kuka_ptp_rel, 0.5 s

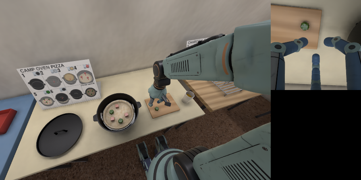R joints 2 -10 132 1 46 -67, 290 -8 137, 1 0 -100, 42 91 1, 38, tips 0 -27 146, 23 14 147, -23 14 147. Torso joints 157. Base. Camera 52 187 620, 58 -18 -79, -30 -95 0

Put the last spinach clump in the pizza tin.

PTP_REL {A1 5.72, A2 8.37, A3 5.10, A4 2.14, A5 -13.47, A6 -7.39}
GRIP(38.1)
